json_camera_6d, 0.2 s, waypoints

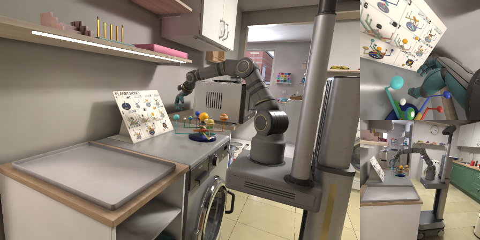R -3 -69 1301, -6 98 17, -49 -18 85, 45, tips 12 10 104, 18 68 105, 4 68 105. Base. Camera 348, 5 -98 -18
{"arm": {"position": [-0.003, -0.069, 1.301], "rotation": [-0.870, 0.029, -0.492, -0.489, -0.175, 0.854], "gripper": 0.045, "thumb": [0.012, 0.010, 0.104], "index": [0.018, 0.068, 0.105], "middle": [0.004, 0.068, 0.105]}, "base": [0.000, 0.000, 0.000]}

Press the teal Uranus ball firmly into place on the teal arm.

{"arm": {"position": [-0.020, -0.059, 1.279], "rotation": [-0.844, 0.052, -0.534, -0.535, -0.167, 0.828], "gripper": 0.045, "thumb": [0.012, 0.010, 0.104], "index": [0.018, 0.068, 0.105], "middle": [0.004, 0.068, 0.105]}, "base": [0.000, 0.000, 0.000]}
